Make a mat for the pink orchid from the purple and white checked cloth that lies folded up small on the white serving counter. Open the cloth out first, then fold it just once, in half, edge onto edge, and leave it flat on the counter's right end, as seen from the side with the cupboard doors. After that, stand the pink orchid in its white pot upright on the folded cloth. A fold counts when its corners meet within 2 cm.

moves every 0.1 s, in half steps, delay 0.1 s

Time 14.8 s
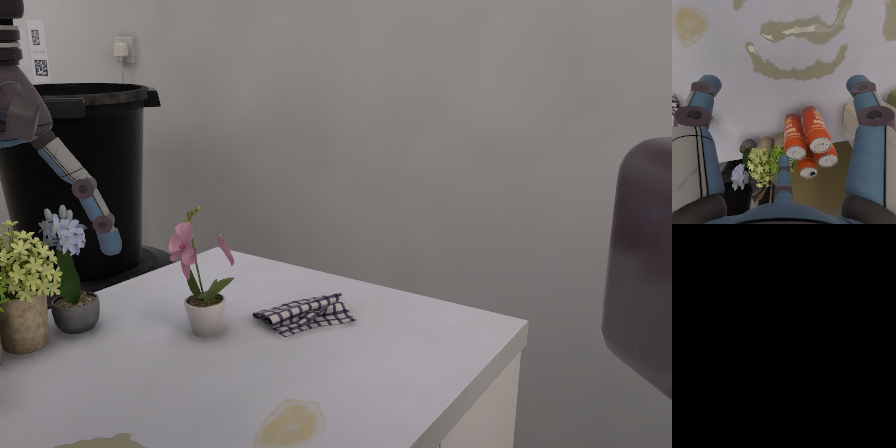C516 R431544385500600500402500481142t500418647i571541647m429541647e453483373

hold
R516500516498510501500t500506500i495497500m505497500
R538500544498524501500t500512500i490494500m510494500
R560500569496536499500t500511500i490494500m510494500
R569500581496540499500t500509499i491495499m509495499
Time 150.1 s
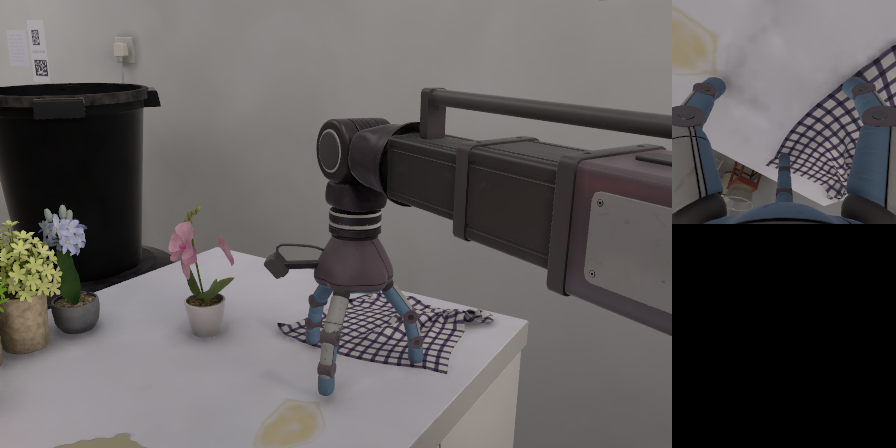C516 R504594430498600495537505593140t500423646i567540646m433540646e518532411

R470500447498516501500m501498500
R465500440498520501500
R464500440498522501500m502497500
R464498440501524502500
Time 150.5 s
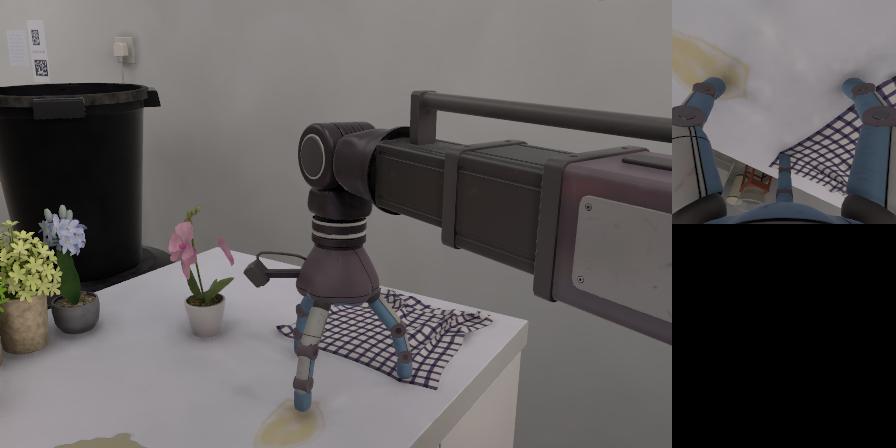C516 R498594420498600495547506588139t500423646i566539646m433540646e514532403

R468500447501522502500m502497501
R480500465m500499500
Rm499500500
Rm499501500
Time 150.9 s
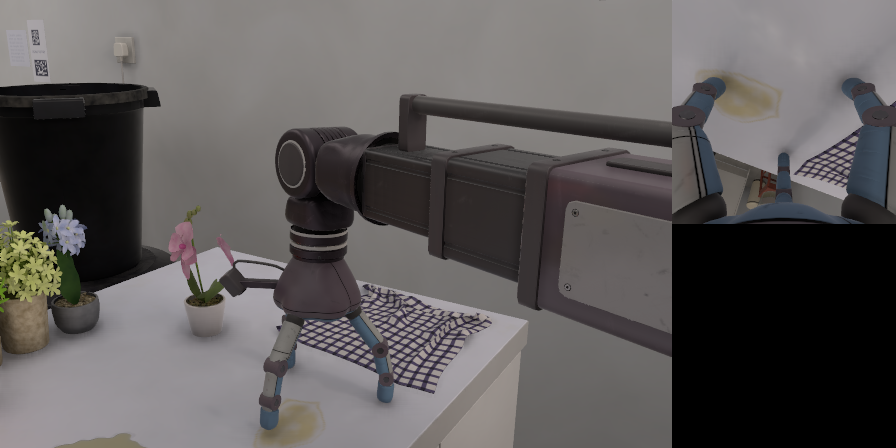C516 R494594413497600496555506583137t500423646i566539646m434537646e511533396

hold
hold
R500498500
R500490500e501490502
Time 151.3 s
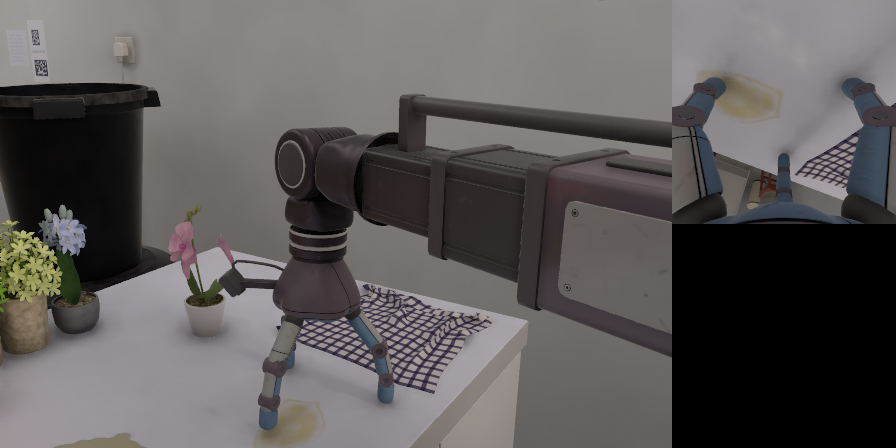C516 R494594413496600495555506583138t500423646i566539646m433538646e511532396

R500476500e501476502
R500458500e501462502
R500442500e501450502
R500430500e501446502
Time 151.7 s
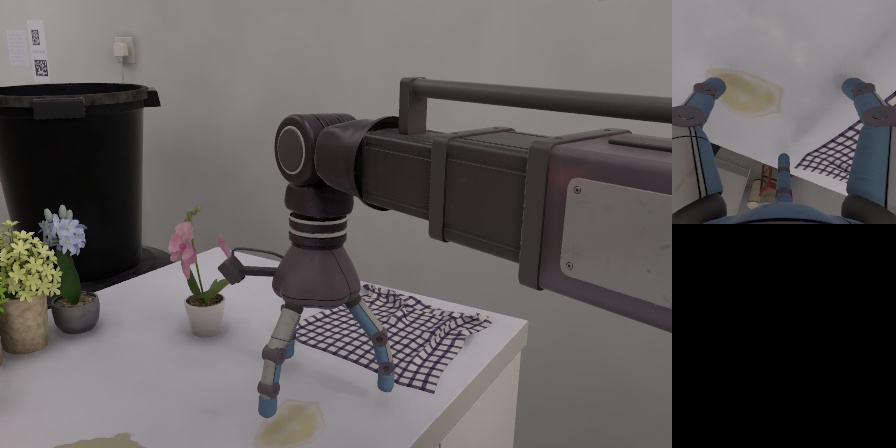C516 R494588413496600495555506583138t500423646i566539646m433538646e511526396

R500432500e501446502
R500432500e501446502
R500432500e501446502
R500432500e501446502
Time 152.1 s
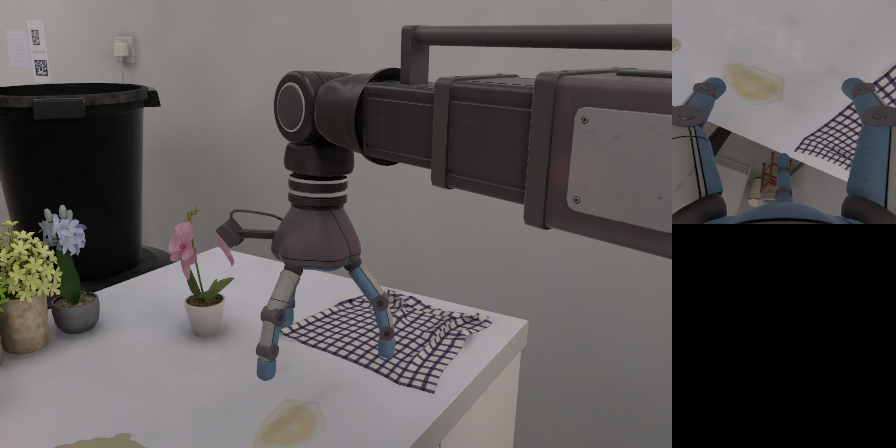C516 R493578413496600495555506583138t500423646i566539646m433538646e511516396

R500432500e501446502
R500434500e501446502
R500436500e500446500
R500446500e500446500
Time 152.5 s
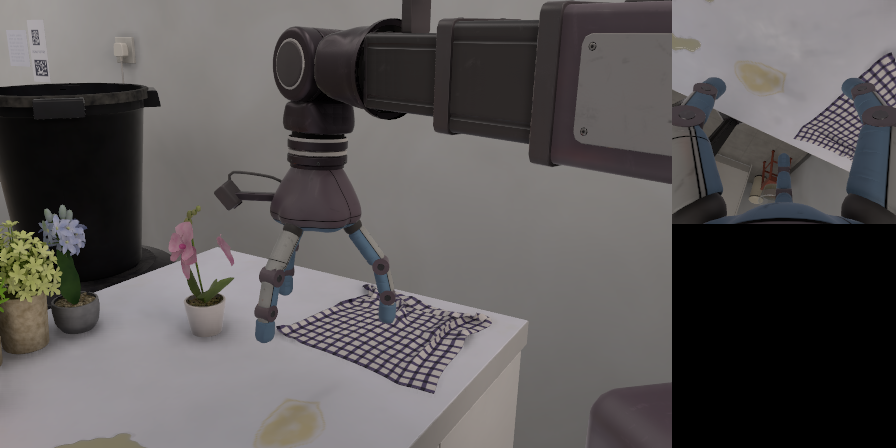C516 R493568413496600495555506583138t500423646i566539646m433538646e511506396

R500462500e500462500
hold
hold
hold
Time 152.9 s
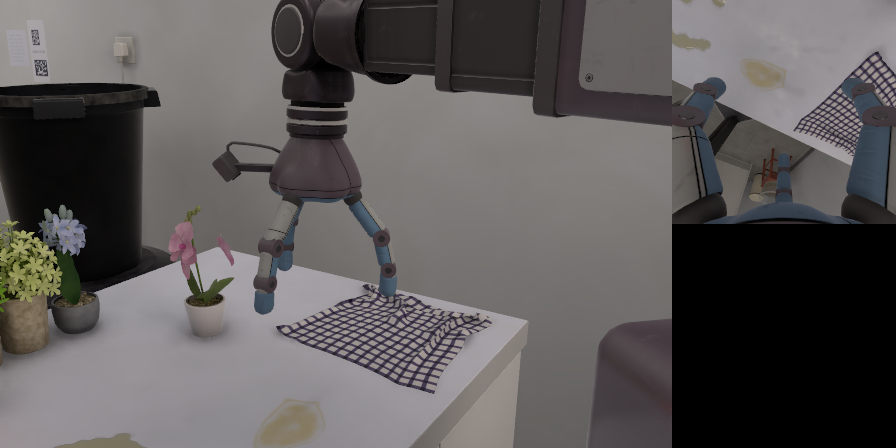C516 R493563413496600495555506583138t500423646i566539646m433538646e511502396

R514500542501500510500t500496500i504502500m496502500
R526498586504502520500t500495500i505502500m496503500
R537494620507502527500i504502500
R539492624507502527500
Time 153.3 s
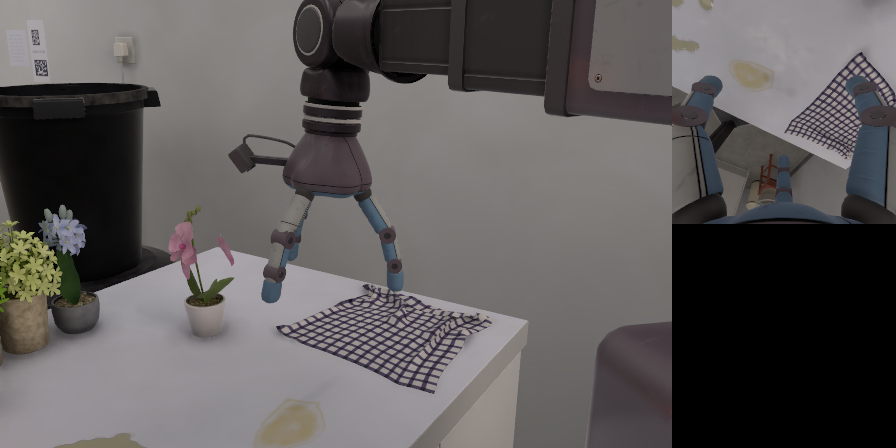C516 R497563425487599497555510583142t500418646i571541646m429541646e518502405

R537488620507500529500
R533486613509500527500
R524490580506500519500
hold
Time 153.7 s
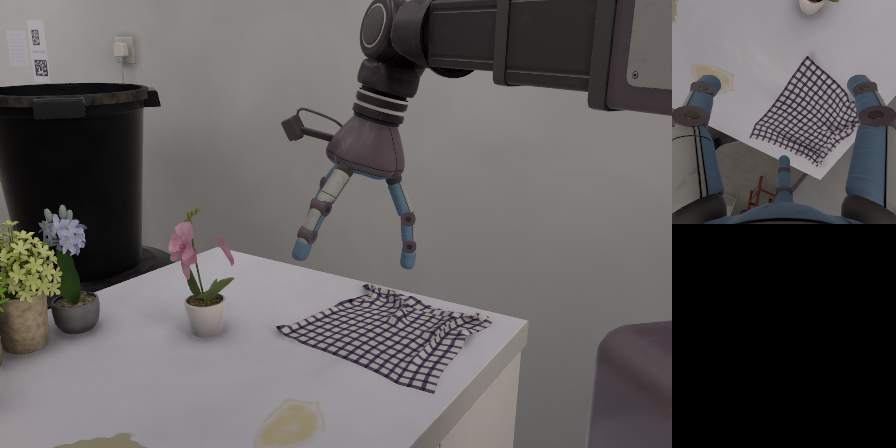C516 R502561445471596501553515583142t500418646i571541646m429541646e530502421

hold
hold
hold
hold
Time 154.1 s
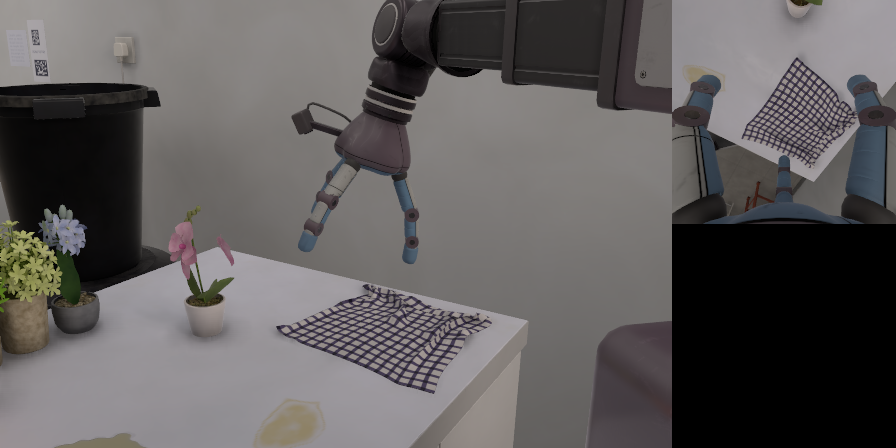C516 R503560446470595502553515583142t500418646i571541646m429541646e531502422

hold
R494506477497506491500t500504500i497498500m503498500
R489510455494510481500t500506500i495497500m505497500
R485512435491514473500t500503501i497498501m503498501
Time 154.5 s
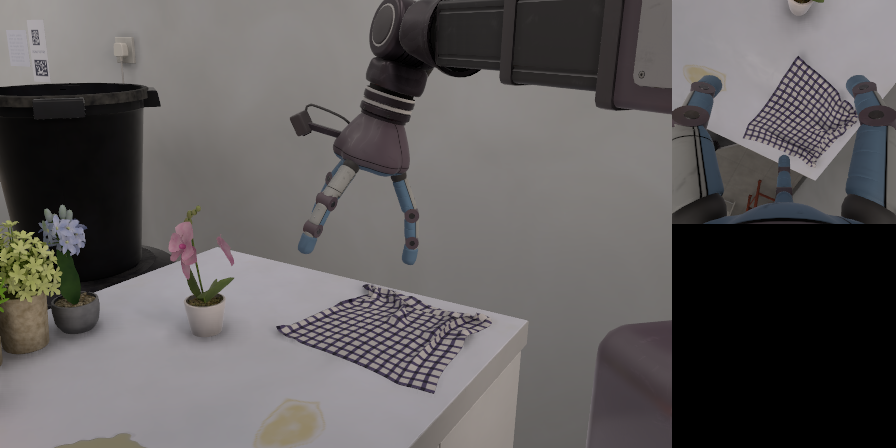C516 R502561442475597501556514582141t500422647i568539647m432539646e528502419

R484510434491514472500t500510503i487493504m513492504
R484508434491514472500t500501501i497498501m504498501
R486506439491514473500t500509502i486492503m514492503
R490502457494510481500t500496498i505503498m494503498
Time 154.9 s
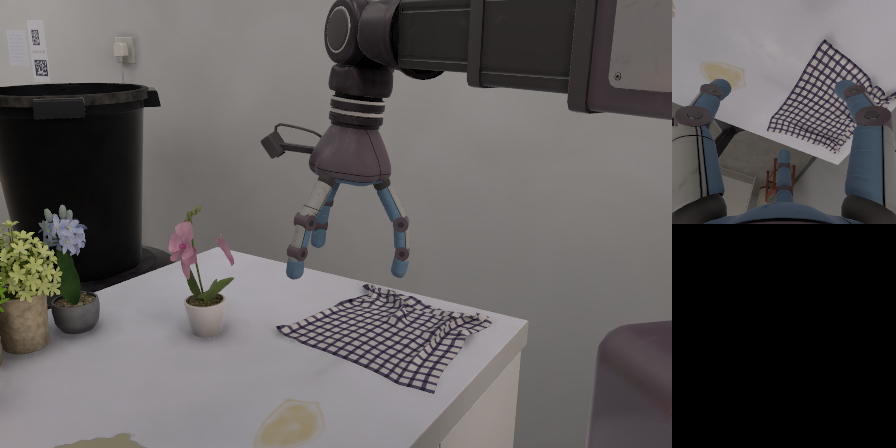C516 R500563430492600497565507576125t500427649i560535649m441534649e518502411

hold
R499500496
Ri504502498
hold
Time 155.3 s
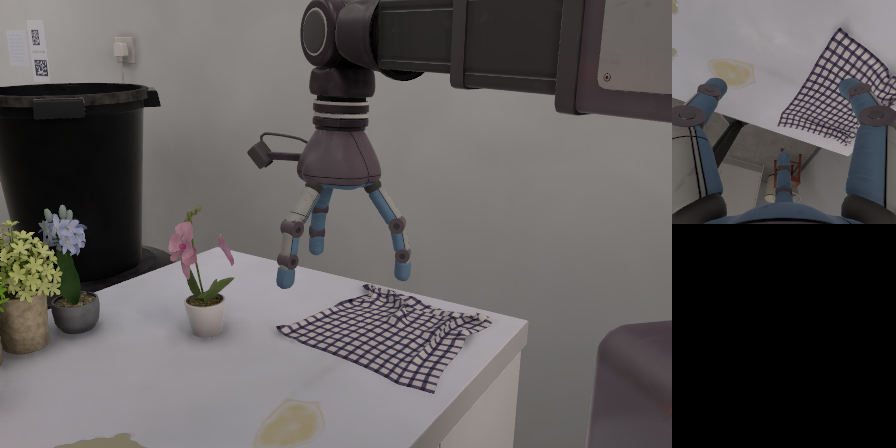C516 R499563428496600496567506574136t500424647i565538647m434538647e515502409

hold
hold
R501504502
R500514500e500514500
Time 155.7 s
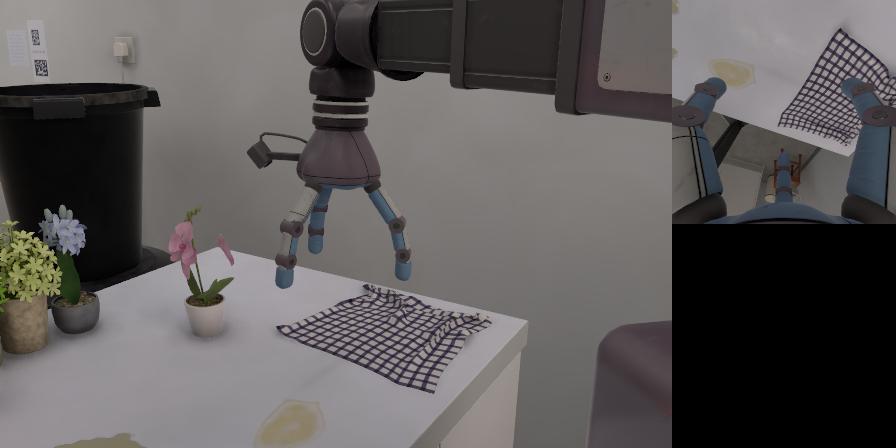C516 R499563428496600496567506574137t500423647i566538647m434538647e515502409

R500530500e500530500
R500546500e500544500
R500562500e499552498
R500568500e499554498
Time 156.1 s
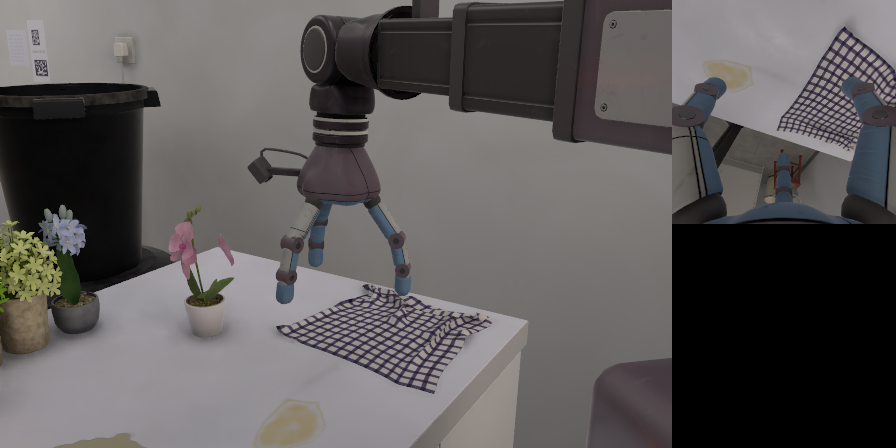C516 R499570428496600496567506574137t500423647i566538647m434538647e515509409

R500568500e499554498
R500568500e500554500
R500566500e500554500
R500568500e500554500
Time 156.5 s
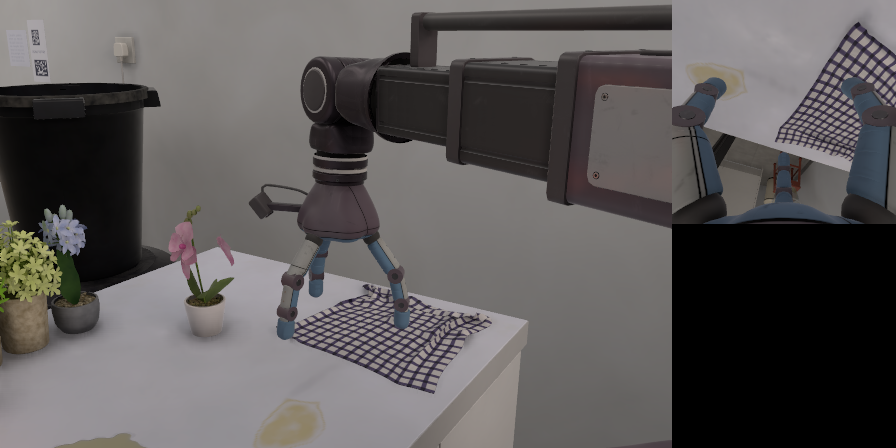C516 R499580428496600496567506574137t500423647i566538647m434538647e515519409

R500566500e500554500
R500560500e500554500
R500548500e503548501
hold
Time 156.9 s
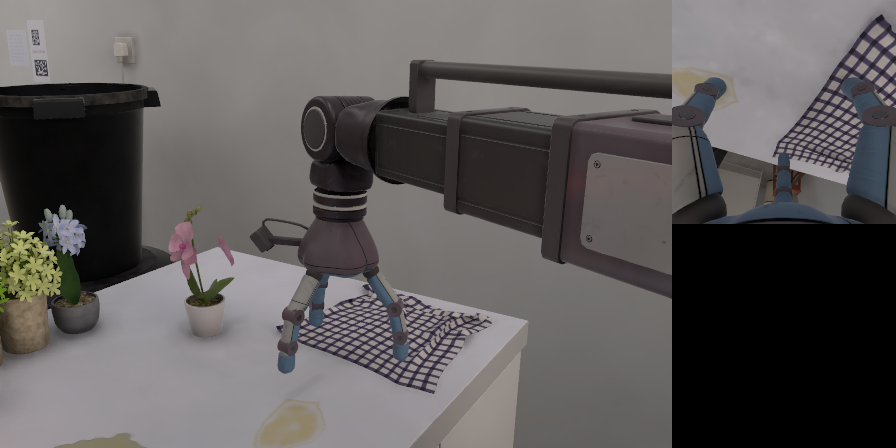C516 R499590428496600496567506574137t500423647i566538647m434538647e515528409

hold
hold
hold
R500506500e500506500
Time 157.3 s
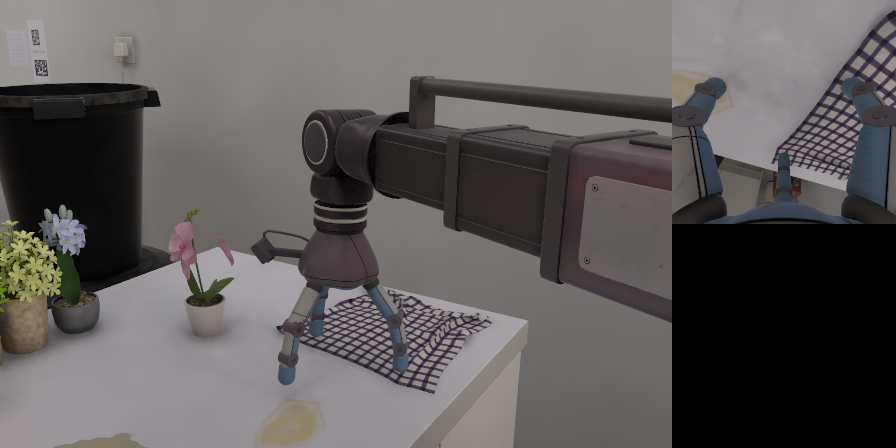C516 R499591428496600496567506574137t500423647i566538647m434538647e515530409

R500516500e500516500
R500522500e500522500
R500516500
hold
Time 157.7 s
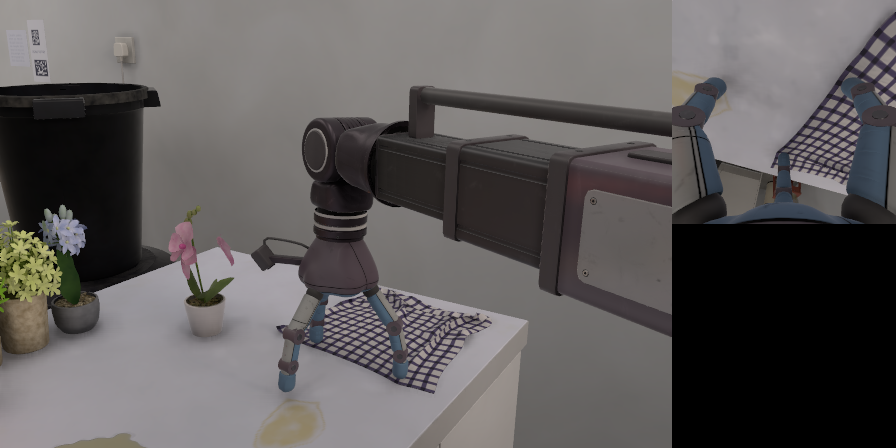C516 R499594428496600496567506574138t500423647i566538646m434538647e515533409

hold
R501502502
hold
hold
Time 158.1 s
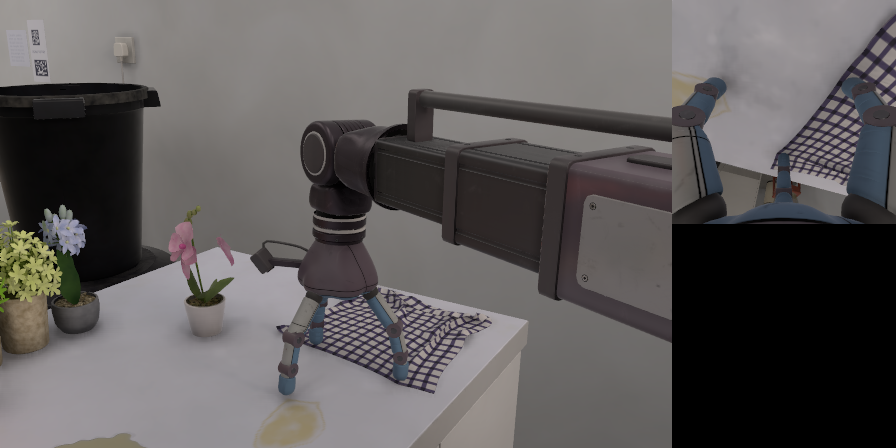C516 R499594428497600496567505574138t500423647i567538646m434538647e515533409

R493502492i499500501
R486500482499498503500
R475500462499492503500
R467500445497484503500m501497500
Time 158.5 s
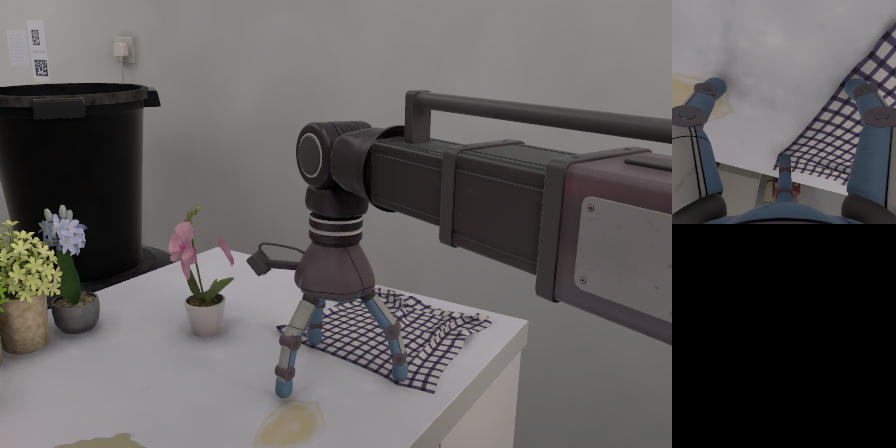C516 R497594425497600497566504575141t500423647i568542646m433542646e513533406

R462500435497480503500i498495502m502496501
R462500437497480503500i497494502m502495501
R473500456498486501500m502495501
R486500477498492501500i496493502m502494502
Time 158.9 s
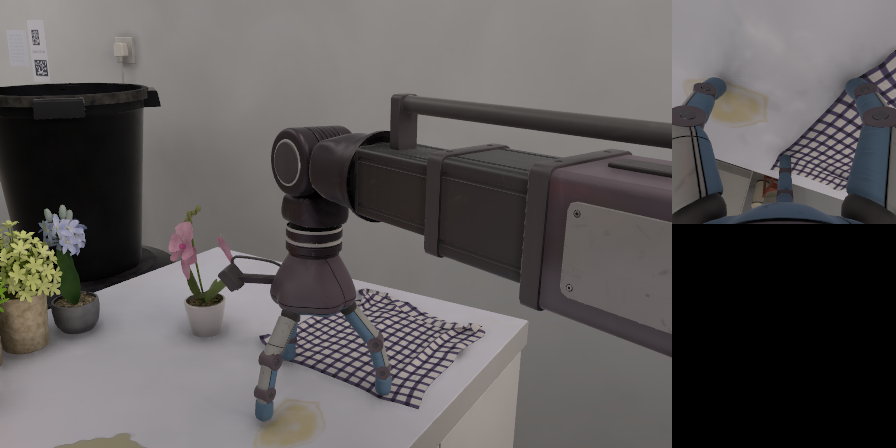C516 R492594415497600496557504582141t500423647i568541646m433541646e509533398

hold
Ri496493502m503495502
Ri496492502
Rm503494501
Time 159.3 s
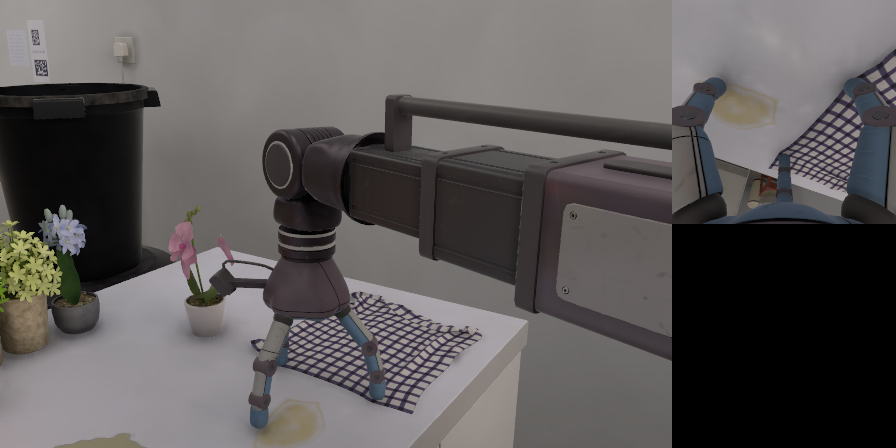C516 R491594414498600497556504583139t500423647i567540646m433539646e508533397

R497492497497500503500e503492503
R497480497i495493502m503494502e503480503
R497462499i496494502e503464503
R501446502i500502500m500501500e502452506
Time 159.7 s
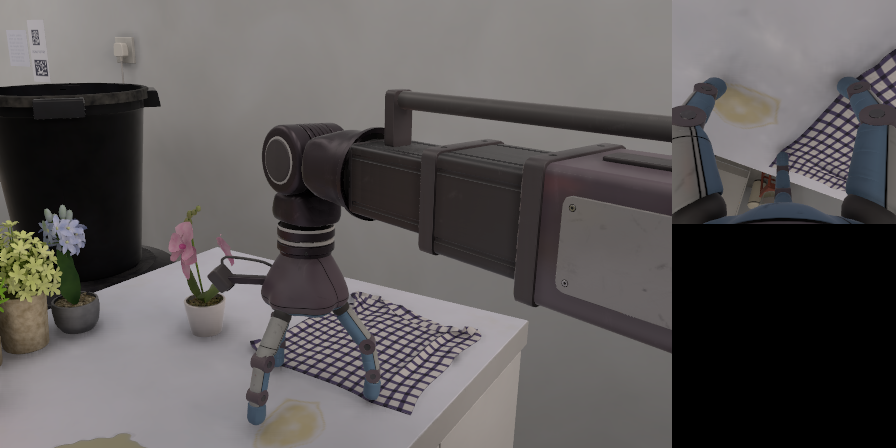C516 R491591414497600496556505583132t500423647i563533648m436534648e508530397

R501432502i502505499m499504499e501446504
R500432500i503505499m498504499e501446502
R500434500i502503499e501446502
R502434499e500446500
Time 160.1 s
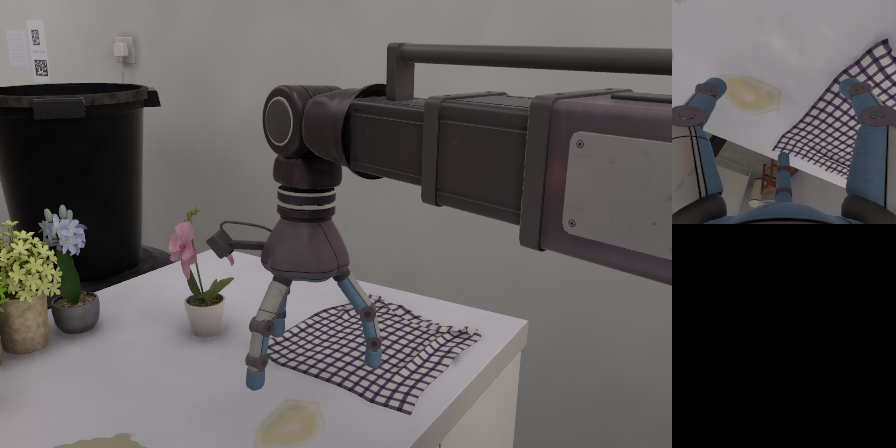C516 R491581414496600495556506583136t500424647i566538647m434537647e508520397

R500434500e500446500
R500434500e500446500
R500432500e498446501
R500434500e500446500
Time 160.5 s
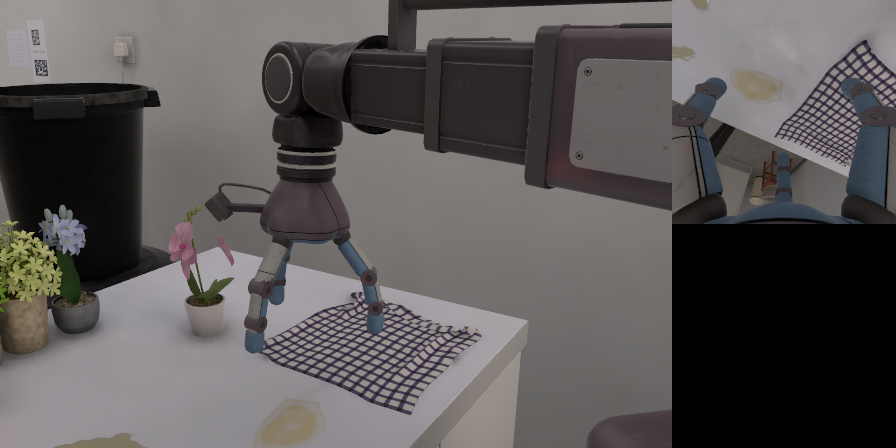C516 R491571414496600495556506583137t500424647i566538647m434538647e509510397

R500442500e500446500
R500456500e497456499
hold
hold
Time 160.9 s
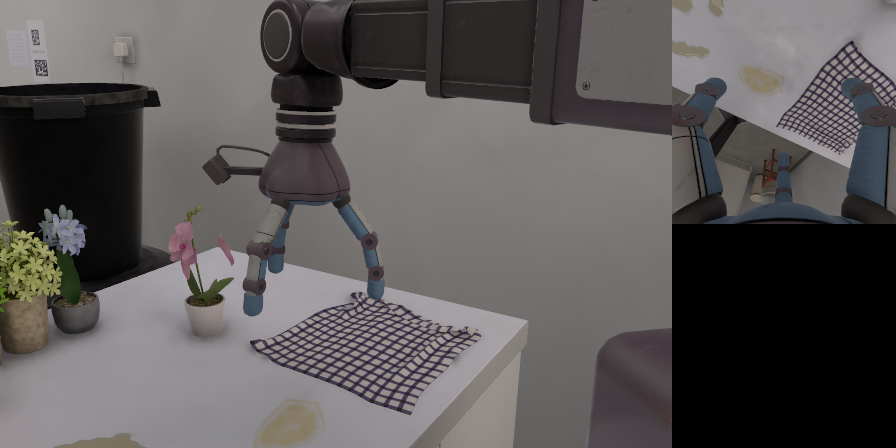C516 R491563414496600495556506583137t500424647i566538647m434538647e508502397

hold
R507500515499488504500t500497500i503501500m497502500
R514498529499474511500t500494500i505503500m495503500
R520496542499464515500m496503500
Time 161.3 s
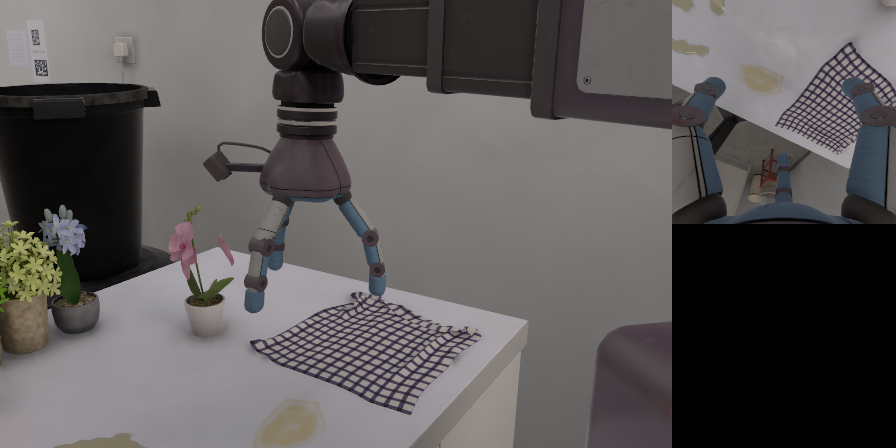C516 R492563416494600495550507586142t500420647i569540647m431539647e510502399

R523496543499464515500t500498500
R520496542499464515500
R520496542498464513500
R521496544499462515500
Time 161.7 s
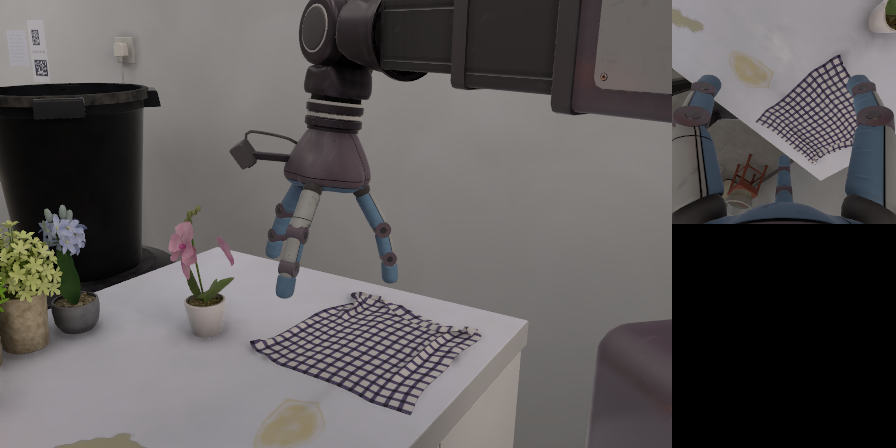C516 R495562424486599492528512595142t500418647i571541647m429541647e517502408

R521496544499464515500
R521496544499464515500
R520494542499464515500
R520494542499464515500
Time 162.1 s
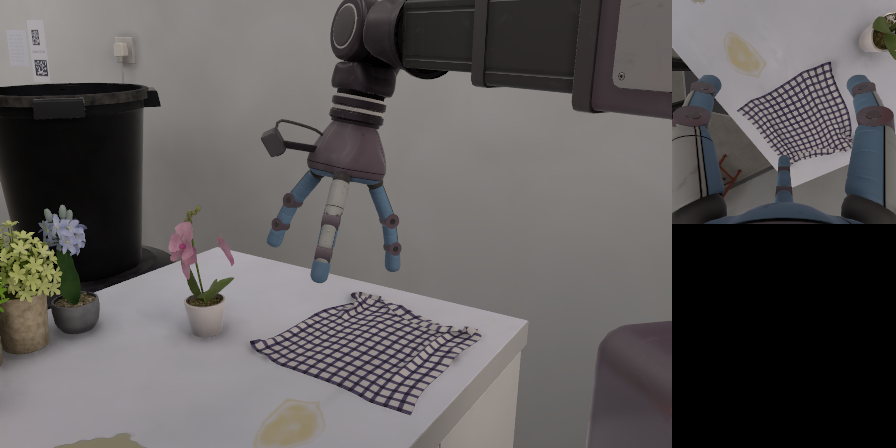C516 R499561431480597487504514599142t500418647i571541647m429541647e523502417

R519494540500466513500
R513496527501476508500
hold
R501498502
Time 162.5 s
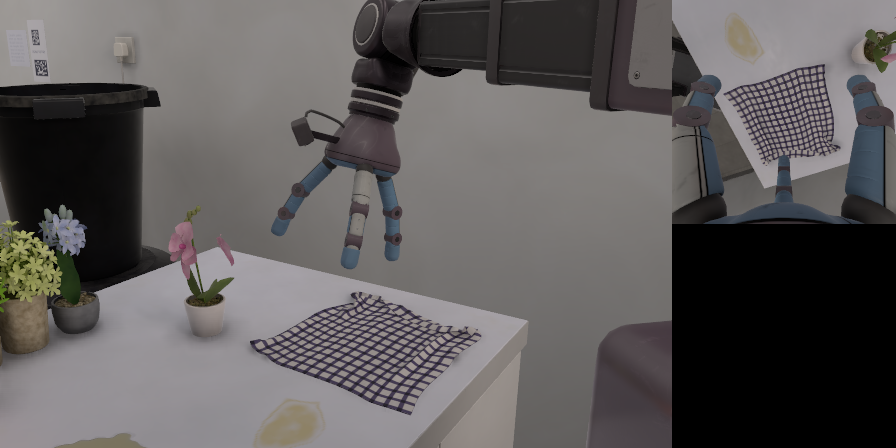C516 R501561437476596483487514598142t500418647i571541647m429541647e527502424

hold
hold
hold
R524508522508496491500t500503500i498498500m502499500
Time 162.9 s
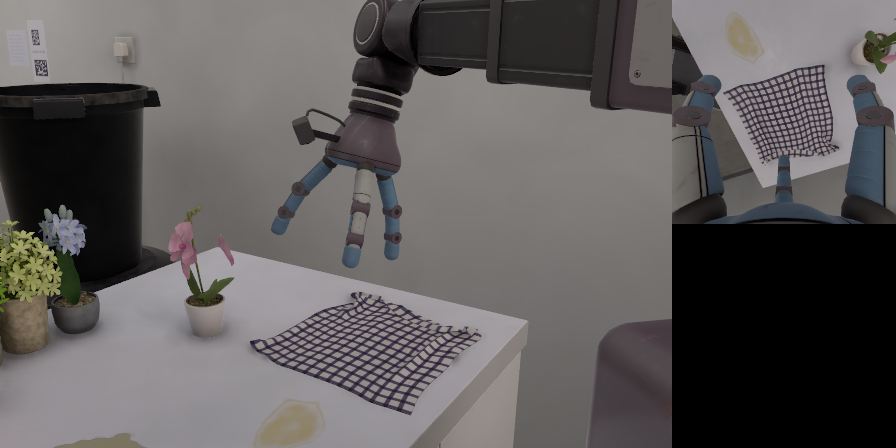C516 R501560437476596483487514598142t500418647i571541647m429541647e526502424

R550512544517492480500t500509500i493496500m507496500
R569516562523488474500t500512500i490494500m510494500
R572512565524488471500t500510500i491495500m509495500
R571508563524488471500t500507500i491495500m509495500
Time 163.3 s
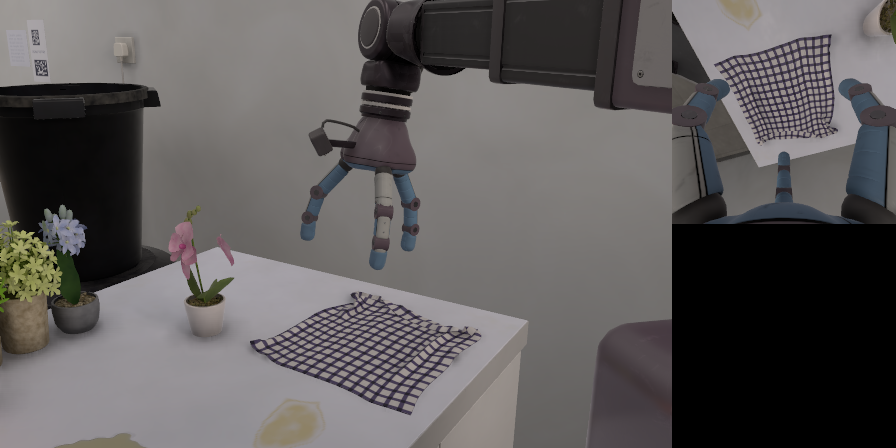C516 R512563446490599493483505598125t500430647i561535647m439535647e528502427

R573502562524488471500t500506500i491495500m509495500
R573498562524488471500t500505500i491495500m509495500
R568494560523490474500t500506500i491495500m509495500
R545494542517494482500t500506500i491495500m509495500
